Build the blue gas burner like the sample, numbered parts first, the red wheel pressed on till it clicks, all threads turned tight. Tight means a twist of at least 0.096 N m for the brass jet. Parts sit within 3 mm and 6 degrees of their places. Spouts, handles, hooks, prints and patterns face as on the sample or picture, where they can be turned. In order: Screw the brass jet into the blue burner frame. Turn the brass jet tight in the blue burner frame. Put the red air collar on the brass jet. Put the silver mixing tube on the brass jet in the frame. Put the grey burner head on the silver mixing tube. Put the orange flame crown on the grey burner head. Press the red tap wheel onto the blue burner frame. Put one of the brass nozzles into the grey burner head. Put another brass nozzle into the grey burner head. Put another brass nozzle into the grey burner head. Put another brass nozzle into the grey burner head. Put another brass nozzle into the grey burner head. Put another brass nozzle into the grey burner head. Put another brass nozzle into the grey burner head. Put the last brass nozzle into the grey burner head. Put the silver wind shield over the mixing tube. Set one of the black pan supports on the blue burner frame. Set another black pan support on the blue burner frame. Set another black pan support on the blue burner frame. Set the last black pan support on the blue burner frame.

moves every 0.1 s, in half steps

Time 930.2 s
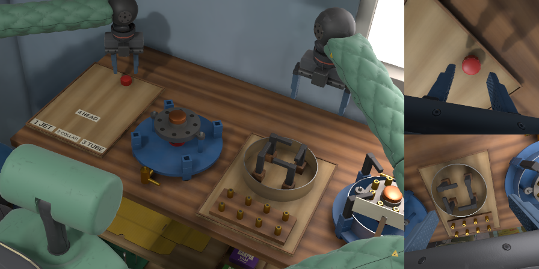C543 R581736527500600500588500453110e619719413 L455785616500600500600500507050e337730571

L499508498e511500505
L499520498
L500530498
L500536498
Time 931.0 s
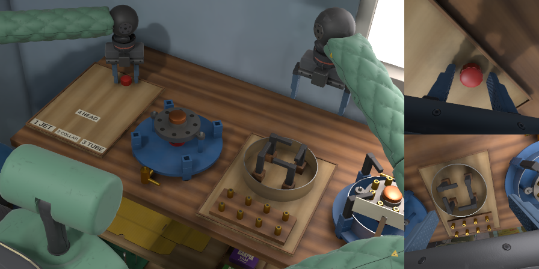C543 R581736527500600500588500453110e619719413 L455794616500600500600500507050e337733572

L499496498500500500460
L499498498500500500460
L500498498500500500460
L500498498500500500469
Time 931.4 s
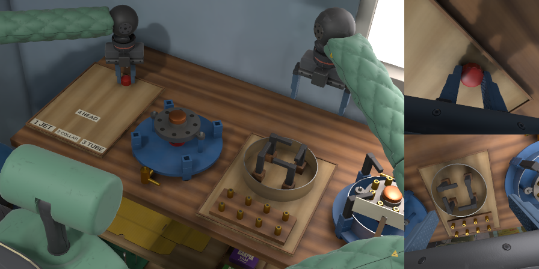C543 R581736527500600500588500453110e619719413 L455794616500600500600500507030e337733572

L500494498
L499482494
L501468486e508486500
L507454463e507478496
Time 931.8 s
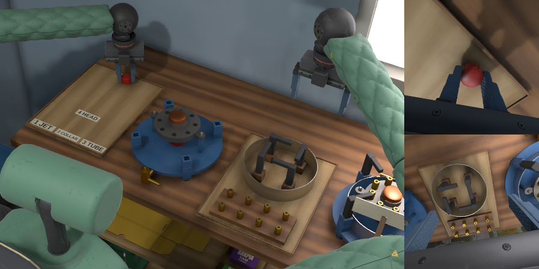C543 R581736527500600500588500453110e619719413 L456791615500600500600500507030e336732572

L513448437e508476494
L518450416e508478494
L522456407e510476494
L523462403e512474495
